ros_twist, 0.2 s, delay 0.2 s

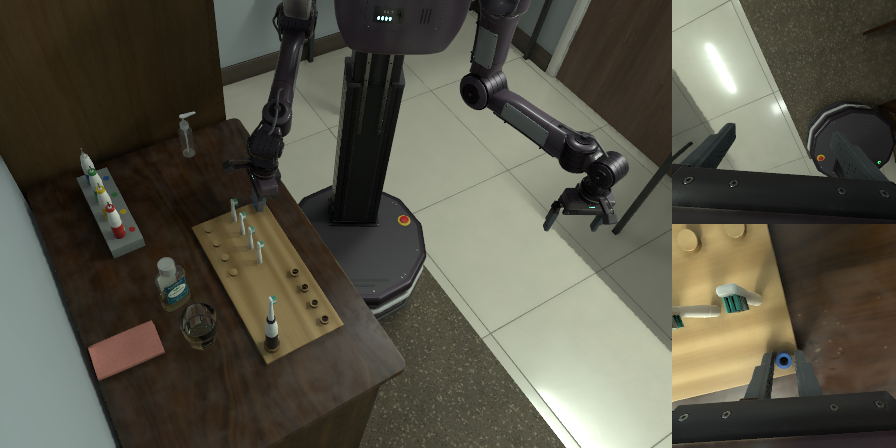R 249 -317 23, 4 -13 -99, -94 -33 1, 23. L 375 458 106, 0 0 -100, 0 -100 0, 110. Base. Camera 1217 -239 1256, -59 8 -80, 4 100 7

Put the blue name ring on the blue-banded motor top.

right_twist: {linear: {x: 0.000, y: -0.002, z: 0.018}, angular: {x: 0.00, y: 0.00, z: 0.00}}
right_gripper: {position: 0.008}
left_twist: {linear: {x: 0.000, y: 0.000, z: 0.000}, angular: {x: 0.00, y: 0.00, z: 0.00}}
left_gripper: {position: 0.110}
cmd_vel: {linear: {x: 0.000, y: 0.000}, angular: {z: 0.00}}
